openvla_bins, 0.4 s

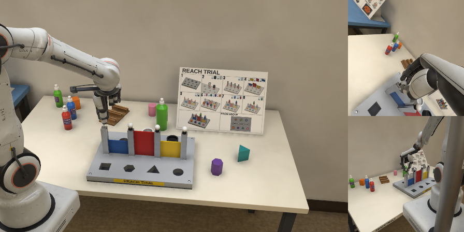R -282 4 1356, -2 83 56, -26 -54 80, 10, tips 22 48 176, 34 80 178, 9 79 178, -15 61 79, -31 60 72. Base. Camera 1736, 2 -83 -56

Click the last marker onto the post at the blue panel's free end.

127 129 128 128 128 128 0 128 128 128 128 128 128 128 128 128 128 128 128 128 128 128 128 128 128
